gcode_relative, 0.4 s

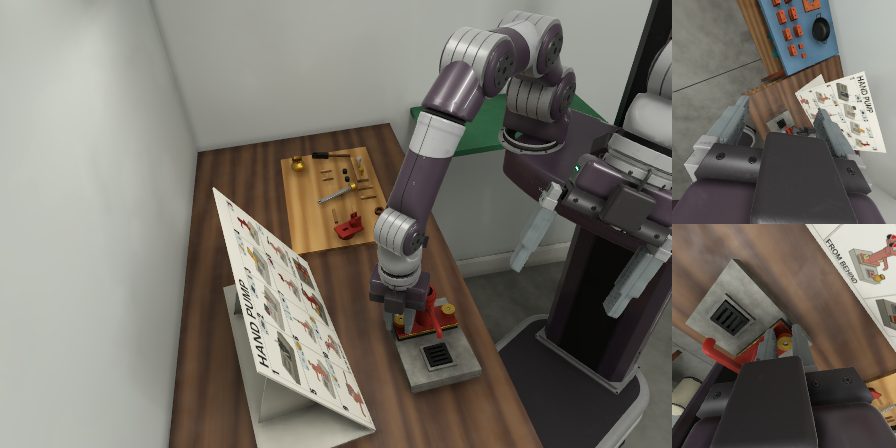R 502 -124 64, 0 0 -100, 54 -84 0, 24. L 518 142 402, 51 -5 -86, 42 -86 30, 94. Base. Camera 909 292 815, -43 -62 -66, -77 63 -8

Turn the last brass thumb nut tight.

T1 G91 G1 X0.7 Y-7.5 Z-0.1 A0.0 B0.0 C-45.6 S0.2
T2 G91 G1 X0.1 Y-0.4 Z0.0
